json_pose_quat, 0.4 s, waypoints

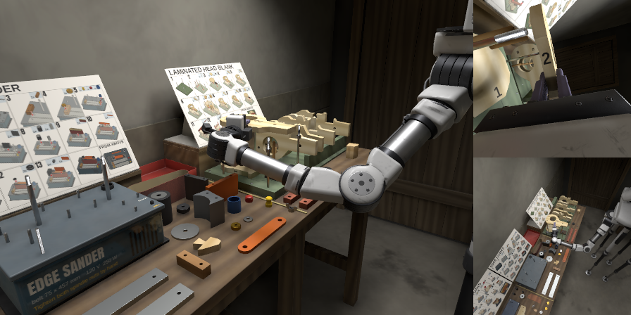R 780 142 998, 38 -92 0, -1 0 100, 18. Base. Camera 110 920 1248, 64 -69 -33, -74 -67 -2
{"arm": {"position": [0.780, 0.142, 0.998], "rotation": [0.694, 0.693, 0.135, 0.141], "gripper": 0.018}, "base": [0.000, 0.000, 0.000]}

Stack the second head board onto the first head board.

{"arm": {"position": [0.780, 0.148, 0.942], "rotation": [0.696, 0.691, 0.137, 0.139], "gripper": 0.000}}
